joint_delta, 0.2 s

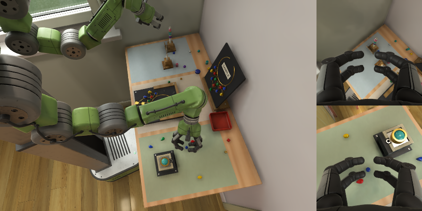R joints 7 -5 50 47 97 137 -29, 433 -362 41, -33 -45 -83, -81 58 0, 18, tips 18 -17 131, 18 17 131, -18 18 131, -18 -17 131. L joints -11 -25 75 76 112 124 -97, 543 209 251, 47 33 -82, 57 -82 0, 22, tips 18 19 130, 18 -19 131, -18 -19 131, -18 19 131. Torso joints 750. Base. Camera 314 -494 804, 11 44 -89, 91 -40 -8

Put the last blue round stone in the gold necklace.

R507520480492506494522499t500500501i500500500m500500500r500500500 L500499500501500500500501t500501500i500500500m500500500r500500500 B500500500
